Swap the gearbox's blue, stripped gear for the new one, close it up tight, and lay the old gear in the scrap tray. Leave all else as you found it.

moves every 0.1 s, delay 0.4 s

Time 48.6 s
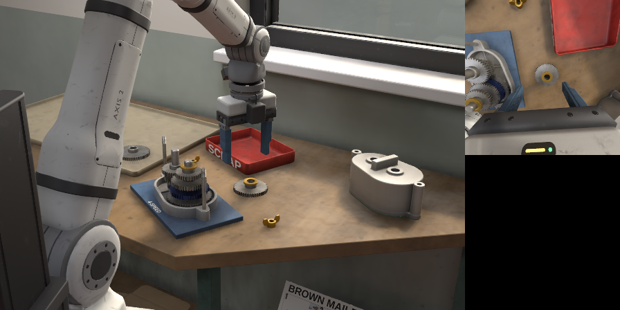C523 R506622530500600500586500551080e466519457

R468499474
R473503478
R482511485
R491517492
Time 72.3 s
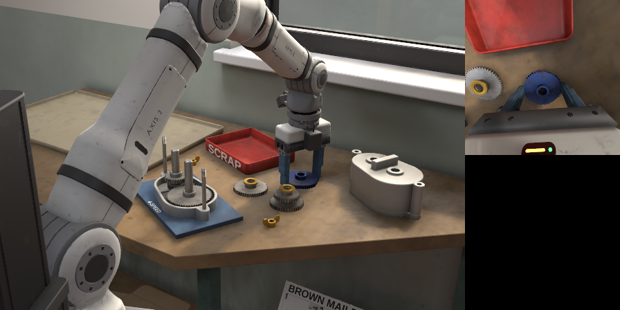C523 R537644543500600500586500551076e488539477

R500485499
R497476500
R482477505
R466483510
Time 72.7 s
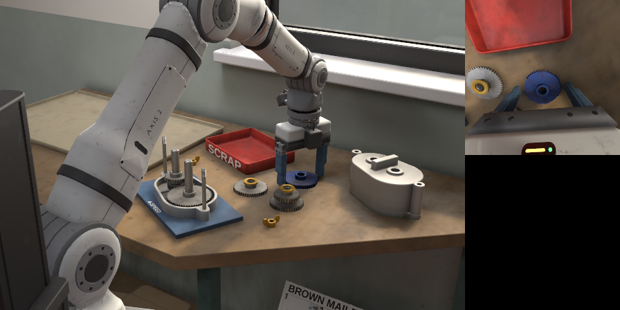C523 R537643543500600500586500551091e488539477

R456490513
R451495514
R449498515
R448497516
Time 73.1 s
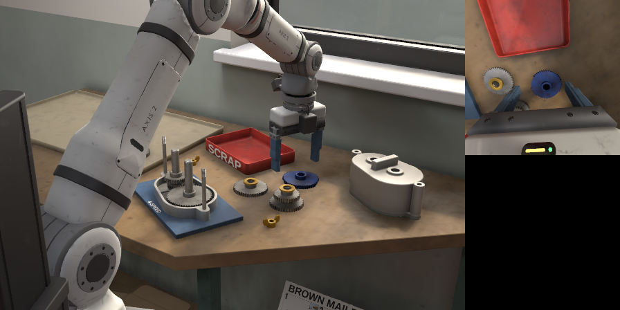C523 R532634544500600500586500551091e485535475

R449497515
R449498515
R449497515
R449497515
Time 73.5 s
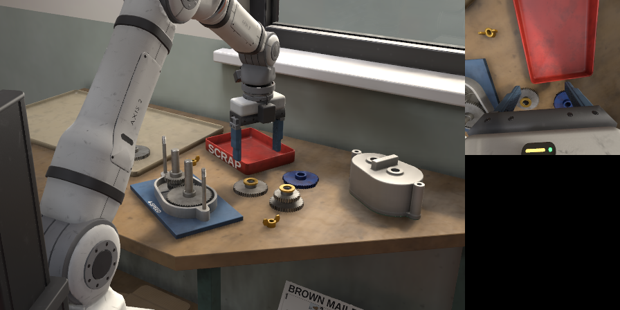C523 R511632552500600500586500551091e475532476

R449497515
R449497515
R449497515
R449498515
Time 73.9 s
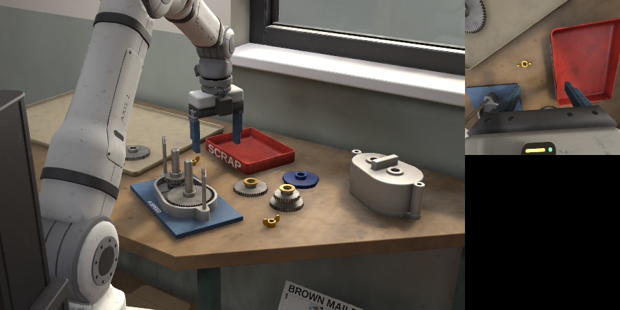C523 R488631559500600500586500551091e465531479

R451498515
R454498514
R460499511
R466501510
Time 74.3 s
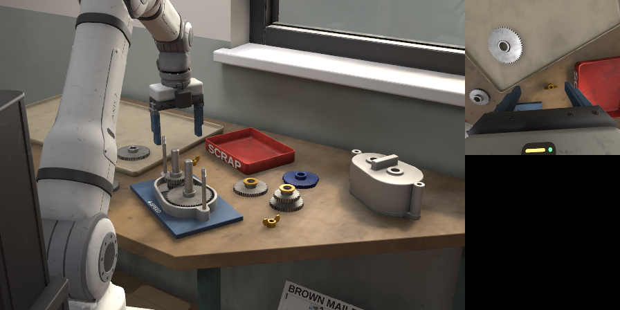C523 R466629567500600500586500551091e456532482

R475505508
R483511505
R491512502
R497509501
